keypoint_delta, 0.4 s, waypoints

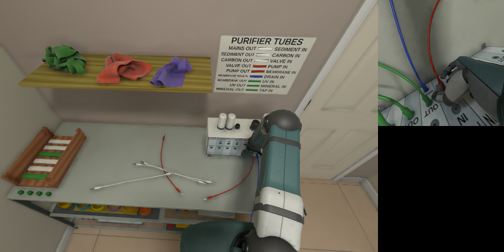R 401 914 583, 66 63 40, -70 72 2, 9, tips 18 30 106, 18 65 107, 7 44 68. Base. Head 2 48. Camera 1794, 0 74 67, 100 0 0

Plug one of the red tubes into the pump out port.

R502504491497496508504490509t500501500i500499500m499500506 B500500500
